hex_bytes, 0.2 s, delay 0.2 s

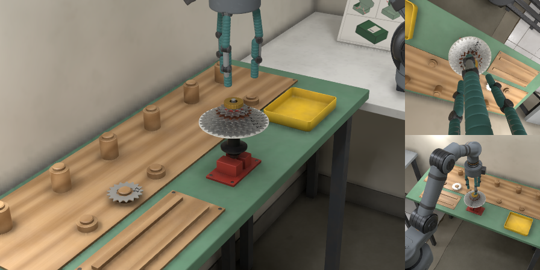R 50 548 1259, 0 100 0, 58 0 -81, 62. Base. Camera 775, -1 48 88, 100 3 0

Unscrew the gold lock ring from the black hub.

7F77F38737F87F4AF29B5800800800
